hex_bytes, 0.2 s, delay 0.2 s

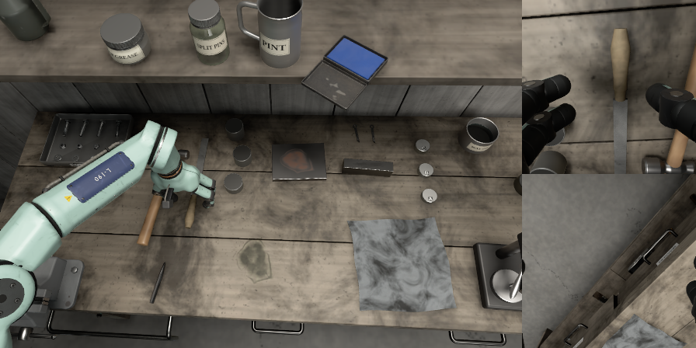R 12 725 -138, 0 100 0, -53 0 85, 152, tips 0 -92 177, 15 90 178, -15 90 178. L -240 923 377, 3 100 0, -100 3 6, 69, tips 0 47 177, 15 -45 178, -15 -45 178. Camera 1022, -5 90 43, 100 5 0

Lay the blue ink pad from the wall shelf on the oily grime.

80080180080080080000080080080080080080080080080084674A6849138376A15268008588018007A78018007AD801
